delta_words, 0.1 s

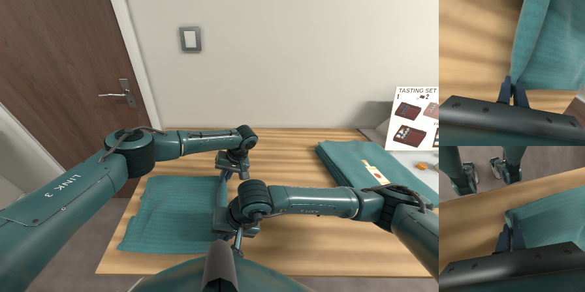R 11 486 176, -29 96 0, -96 -29 1, 7. L 15 485 379, -30 95 0, -95 -30 0, 8. Base. Head 0 40. Camera 525, 0 64 77, 100 0 0

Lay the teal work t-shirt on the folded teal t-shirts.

R left 6 up 20 tipaway 0 close 3 L left 6 up 20 tipaway 0 close 3 B500500500
